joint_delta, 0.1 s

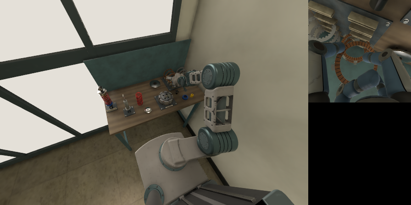R joints 102 -86 35 109 -2 -16 -75, 593 -305 127, 78 -17 -61, 38 90 23, 94, tips 0 -54 157, 22 0 158, 0 59 158, 24 0 98. Torso joints 573. Base. Camera 7 135 750, 54 -23 -81, -39 -92 0

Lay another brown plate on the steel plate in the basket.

R502487462543495513742485t500516497i500500500m500478497r500500501 B500500500
